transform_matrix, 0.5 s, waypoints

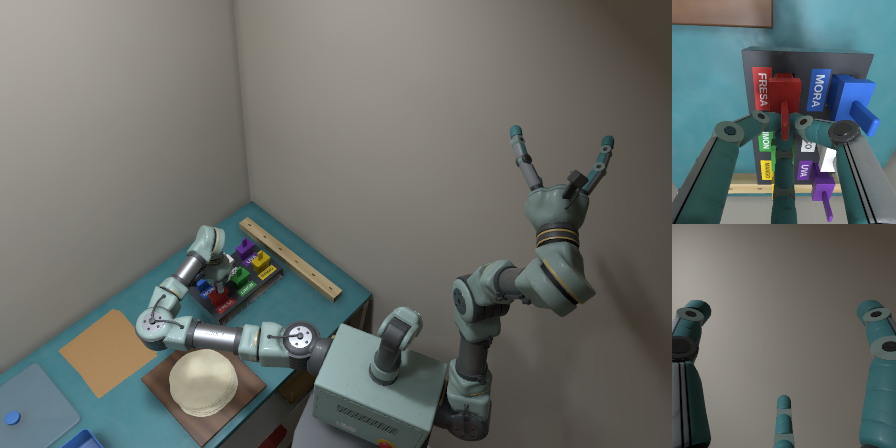R 229 -145 982, 96 21 18, 27 -86 -44, 142, tips 0 -82 147, 71 41 147, -71 41 147. L 224 581 140, 2 1 -100, -20 98 0, 3, tips 0 11 145, 9 -4 146, -7 -4 146. Base. Camera -511 -8 1533, 62 19 -76, 37 -93 7
right matrix: -0.060 0.273 0.960 0.229 -0.471 -0.856 0.214 -0.145 0.880 -0.439 0.180 0.982; gripper: 0.142; thumb: 0.000 -0.082 0.147; index: 0.071 0.041 0.147; middle: -0.071 0.041 0.147
left matrix: -0.979 -0.200 0.024 0.224 -0.200 0.980 0.010 0.581 -0.026 0.004 -1.000 0.140; gripper: 0.003; thumb: 0.000 0.011 0.145; index: 0.009 -0.004 0.146; middle: -0.007 -0.004 0.146
base: 0.000 0.000 0.000

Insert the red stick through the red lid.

right matrix: -0.061 0.273 0.960 0.229 -0.470 -0.856 0.214 -0.145 0.880 -0.439 0.181 0.982
left matrix: -0.979 -0.201 0.025 0.224 -0.200 0.980 0.010 0.581 -0.027 0.005 -1.000 0.135; gripper: 0.000; thumb: 0.001 -0.002 0.138; index: -0.005 0.007 0.136; middle: 0.005 0.002 0.139
